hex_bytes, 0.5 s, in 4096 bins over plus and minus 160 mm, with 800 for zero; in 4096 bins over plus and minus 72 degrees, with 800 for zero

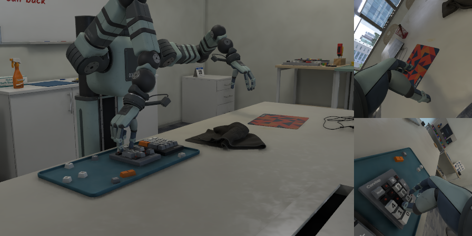R -146 296 1023, -1 100 1, -58 0 -81, 16, tips 13 19 104, 13 58 105, 5 37 58, -8 34 54. L 276 206 1629, 0 100 -1, -73 1 68, 77, tips 12 6 104, 17 -82 106, 4 -85 105, -11 -85 102. Base. Camera 334, 0 20 98, 100 1 0

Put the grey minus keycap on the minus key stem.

82682B77C7FF7FE81DD3A7FE8347FE8008008008007FE8248018018118008008008008008000BB800800800800800800800800800800800800800800800
